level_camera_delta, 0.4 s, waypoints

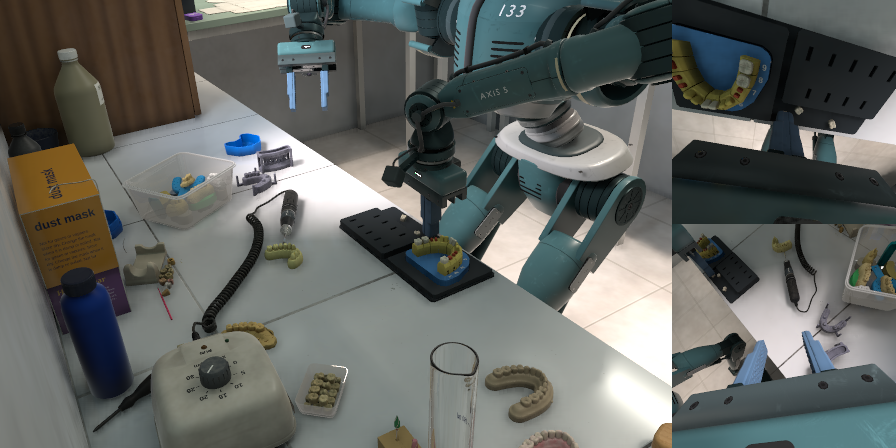R -76 373 1132, -1 77 -63, -100 0 1, 50. L 122 491 838, 2 100 8, -50 -6 86, 0. Base. Camera 515, -3 49 87, 100 6 0

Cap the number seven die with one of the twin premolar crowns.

R500500500 L502502509500500500501 B500500500
